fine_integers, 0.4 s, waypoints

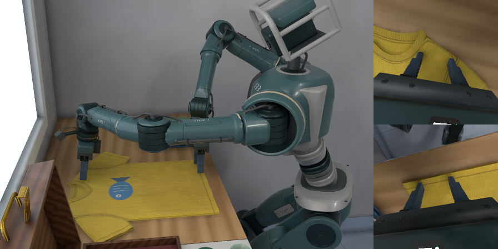R 295 84 23, -1 0 -100, -49 87 1, 54. L 627 272 23, 14 6 -99, 49 -87 1, 54. Base. Camera -99 1280 716, 32 -86 -40, -94 -35 2
29486,8381,2302,7997,-30265,-55,5422,62725,27204,2332,-30089,-7849,-2297,5422,0,0,0

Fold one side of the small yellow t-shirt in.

29488,8382,1659,8001,-30265,-54,5422,62779,27282,1540,-30087,-7852,-2297,5422,0,-9,1
